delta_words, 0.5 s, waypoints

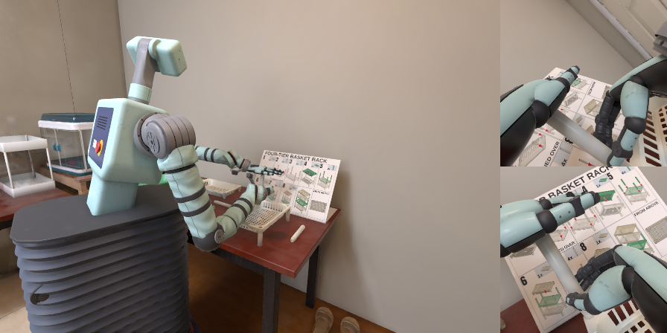R 64 379 1085, -28 32 90, 96 3 29, 12, tips 14 26 105, 20 51 105, 6 50 105. L 84 346 1082, 47 88 -4, -88 47 7, 24, tips 47 -87 62, 22 -118 84, 3 -129 86. Base. Camera 1109, 0 24 97, 100 -2 0

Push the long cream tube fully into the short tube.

R left 2 near 2 tipaway 2 tipright 3 close 12t500515495i499493498m499493497 L left 1 open 1t501500500i500498497m500500500 B500501500
